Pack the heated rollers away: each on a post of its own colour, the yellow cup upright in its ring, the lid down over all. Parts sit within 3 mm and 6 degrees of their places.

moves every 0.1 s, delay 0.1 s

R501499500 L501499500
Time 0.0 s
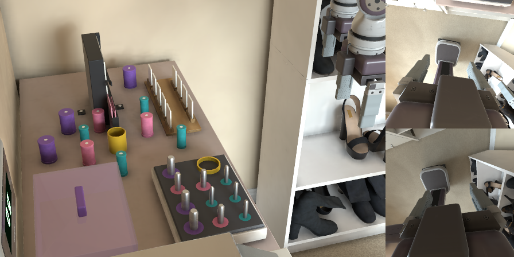C534 R588653549499600500480500598094e636545543 L577639472500600501480499598094e637548457

R501496499 L501496500
R501489499e501491500 L501489499e501491500
R501482500e500483500 L501483499e500483500
R501481500e498480500 L502481500e499480500
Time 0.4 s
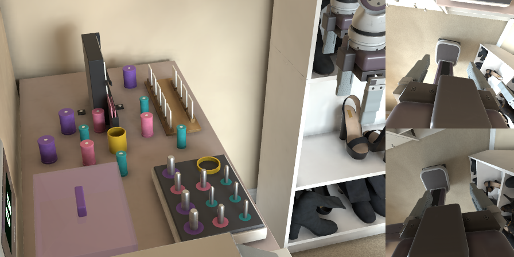C534 R587649549499600500480500598094e637544543 L577635472500600501480499598094e637547457

R501485499e498483500 L502485500e499483500
R501492499e499491500 L501492500e499491500
hold
hold
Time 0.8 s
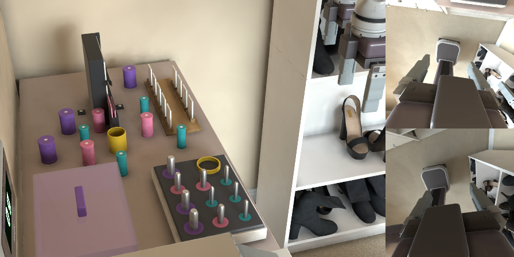C534 R588644549499600500480500598094e636537543 L577630472500600501480499598094e637540457

hold
R502499500
hold
B504497498
B511492495
